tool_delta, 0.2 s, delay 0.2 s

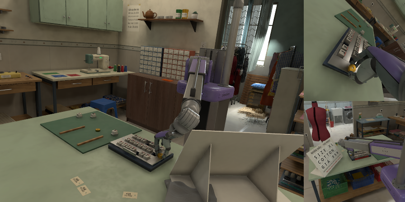R 77 471 828, 0 100 0, -67 0 74, 18, tips 14 30 122, 23 64 122, 6 62 123, -8 29 64, -17 31 57. Base. Camera 518, 2 27 96, 100 -8 0

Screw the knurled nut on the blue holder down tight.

R502500500500500470502t500499500i500501500m500501500r500500501l500500501 B500500500
